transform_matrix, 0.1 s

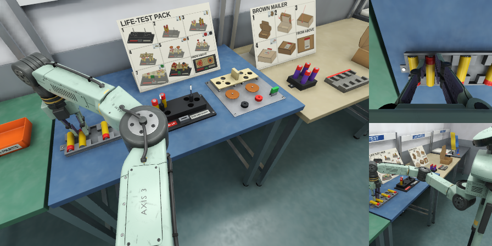R 852 88 31, 0 0 -100, -2 -100 0, 21. Base. Camera 302 -112 517, 63 -23 -74, -40 -92 -5
matrix: 1.000 -0.024 0.000 0.852 -0.024 -1.000 -0.001 0.088 0.000 0.001 -1.000 0.031; gripper: 0.021
base: 0.000 0.000 0.000

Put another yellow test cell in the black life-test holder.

matrix: 1.000 -0.023 -0.002 0.852 -0.023 -1.000 0.002 0.088 -0.002 -0.002 -1.000 0.035; gripper: 0.018
